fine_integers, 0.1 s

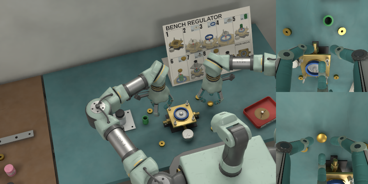R 522 -154 55, 0 0 -100, -87 50 0, 41, tips 0 -28 147, 25 14 147, -25 14 147. L 505 91 106, 0 0 -100, 87 50 0, 39, tips 0 28 146, 24 -14 146, -24 -14 146. Base. Camera -473 340 1523, 61 -10 -79, -26 -96 -7
52229,-15373,5504,15752,-27171,-6,4115,0,-2837,14656,2476,1444,14674,-2489,1425,14653,50524,9090,10631,15723,27195,-59,3922,0,2783,14648,2386,-1370,14629,-2385,-1367,14634,0,0,0

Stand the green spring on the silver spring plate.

52226,-15382,5497,15750,-27169,-4,4126,0,-2780,14581,2450,1490,14687,-2457,1467,14666,51892,14240,8800,15697,27223,-14,4090,0,2834,14648,2460,-1391,14627,-2461,-1363,14641,-8,1,0
